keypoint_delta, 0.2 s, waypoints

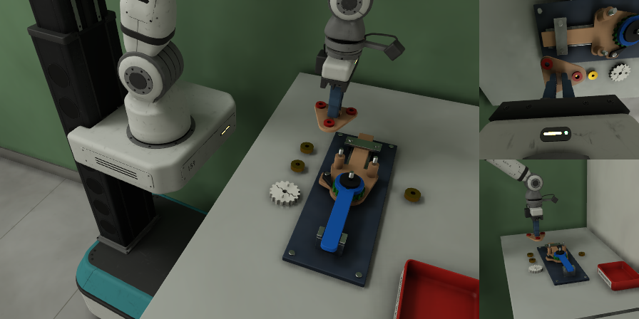R 182 469 702, 0 100 0, -39 0 -92, 11. Base. Camera 562, -1 65 76, 100 1 0

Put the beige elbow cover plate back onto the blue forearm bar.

R510496435496500488504500507 B500500500
